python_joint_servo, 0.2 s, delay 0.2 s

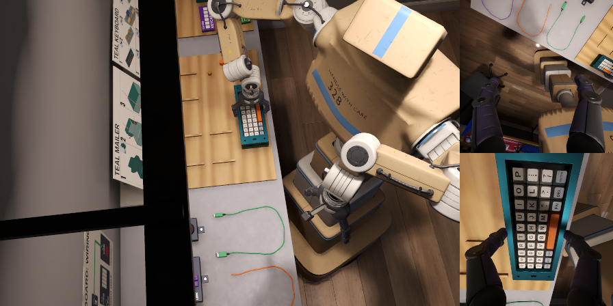R joints 61 59 -106 124 -62 -34 -4, 199 -335 56, -2 -1 -100, -89 46 1, 94, tips 0 -56 146, 0 54 147. L joints 142 22 -112 99 -84 47 -110, 353 207 472, 0 0 -100, 0 -100 0, 126, tips 0 75 146, 0 -74 147. Torso joints 622. Base. Camera 721 395 1633, -21 -37 -91, -83 56 -3
right.servo_j([1.068, 1.030, -1.854, 2.158, -1.087, -0.589, -0.075])
right.gripper.move(0.094)
right.move_thumb(0.000, -0.056, 0.146)
right.move_index(0.000, 0.054, 0.147)
left.servo_j([2.485, 0.382, -1.953, 1.730, -1.464, 0.819, -1.916])
left.gripper.move(0.126)
left.move_thumb(0.000, 0.075, 0.146)
left.move_index(0.000, -0.074, 0.147)
torso.move(0.622)
base.move(0.000, 0.000, 0.000)

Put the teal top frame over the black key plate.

right.servo_j([1.060, 1.028, -1.855, 2.149, -1.077, -0.592, -0.087])
right.gripper.move(0.079)
right.move_thumb(0.000, -0.034, 0.146)
right.move_index(0.000, 0.022, 0.144)
